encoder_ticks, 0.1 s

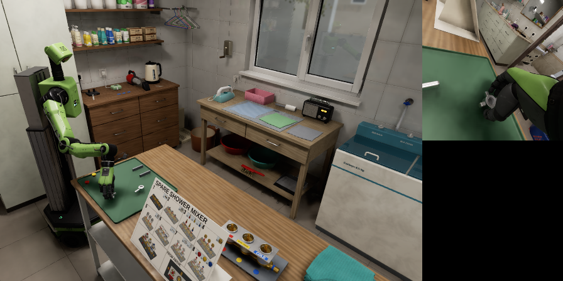R joints 38 43 60 -89 64, 520 -619 857, 0 0 -100, 2 -100 0, 42, tips 15 18 125, 24 75 125, 6 76 125, -10 40 66. Torso joints 637. Base. Camera 1001 -1736 1775, 2 88 -47, 100 0 3
2483,2540,2736,1030,2775,42,15,18,125,24,75,125,6,76,125,-10,40,66,637,0,0,2048

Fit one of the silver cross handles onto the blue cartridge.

2480,2539,2730,1039,2772,42,15,18,125,24,75,125,6,76,125,-10,40,65,637,0,0,2048
